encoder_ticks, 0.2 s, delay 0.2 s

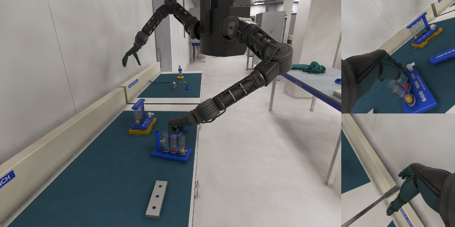R joints -17 132 -11 116 83 -16 50, 505 -427 326, 0 0 -100, 100 0 0, 96, tips 15 -12 123, 21 106 124, 4 106 125, -13 107 122. L joints 6 71 -33 87 133 -30 -81, 494 414 102, 21 -20 -96, -71 64 -29, 0, tips 35 -65 102, 21 -42 64, 5 -40 64, -10 -38 59. Torso joints 574. Base. Camera 771 1177 555, -30 -87 -38, -94 35 -5
1858,3548,1920,3370,2991,1865,2619,96,15,-12,123,21,106,124,4,106,125,-13,107,122,2115,2850,1667,3036,3565,1703,1125,0,35,-65,102,21,-42,64,5,-40,64,-10,-38,59,574,0,0,2048

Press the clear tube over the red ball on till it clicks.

1861,3548,1915,3371,2994,1866,2615,96,15,-12,123,21,106,124,4,106,125,-13,107,122,2105,2829,1663,3022,3558,1708,1119,0,34,-66,102,21,-42,64,6,-39,64,-10,-38,58,573,0,0,2048
